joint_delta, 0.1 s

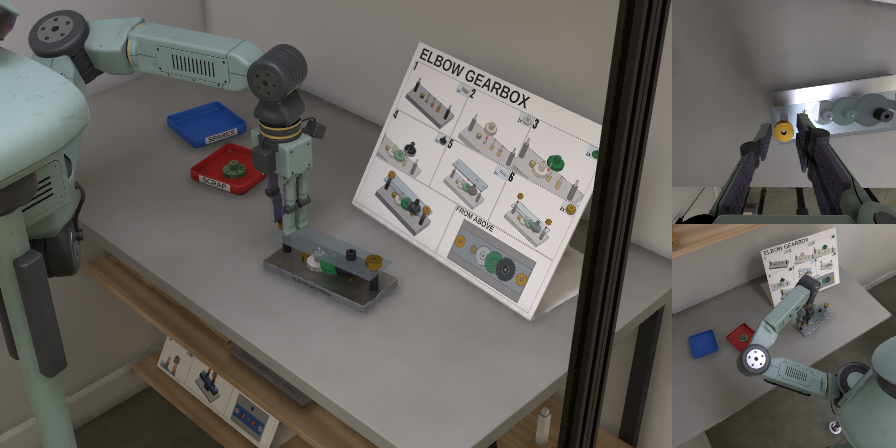R joints -43 109 77 122 67 90 -71, 587 -144 84, 0 0 -100, -17 -99 0, 31. Torso joints 618. Base. Camera -470 -1032 981, 67 50 -55, 59 -81 -2

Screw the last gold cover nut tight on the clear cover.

R500503501500499499219499 B500500500
